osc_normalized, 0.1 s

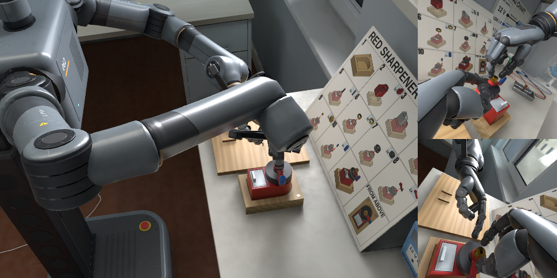R 569 -272 1005, 1 -1 -100, 40 92 0, 10, tips 17 28 124, 25 64 125, 6 44 75, -13 40 67. L 504 -199 969, -36 -80 -47, -91 41 0, 0, tips 35 -77 94, 29 -110 121, 6 -40 65, -13 -37 60. Base. Camera 389 -865 1690, 3 70 -71, 99 -12 -7

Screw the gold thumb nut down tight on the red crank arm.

[-0.001, 0.004, 0.000, 0.002, 0.000, 0.322, 0.79, 0.000, 0.000, 0.000, 0.000, 0.000, 0.000, 0.000, 0.000, 0.000, 0.000, 0.000, 0.000, 0.000, 0.000, 0.000, 0.000, 0.000, 0.000, 1.00, 0.000, 0.000, 0.000, 0.000, 0.000, 0.000, 0.000, 0.000, 0.000, 0.000, 0.000, 0.000, 0.000, 0.000, 0.000]
